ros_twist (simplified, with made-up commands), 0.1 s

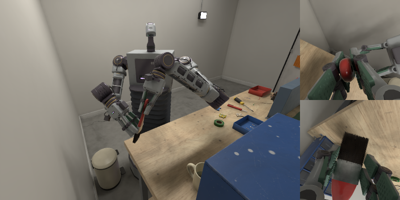R 620 68 183, 19 74 -65, -98 8 -19, 50. L 608 116 281, 58 -26 -77, -11 -96 25, 13. Camera 1085 275 591, -85 -24 -46, -25 97 -3

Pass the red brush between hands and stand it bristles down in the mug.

right_twist: {linear: {x: 0.006, y: -0.004, z: 0.002}, angular: {x: 0.00, y: 0.00, z: 0.00}}
right_gripper: {position: 0.080}
left_twist: {linear: {x: 0.000, y: 0.000, z: 0.000}, angular: {x: 0.00, y: 0.00, z: 0.00}}
left_gripper: {position: 0.000}
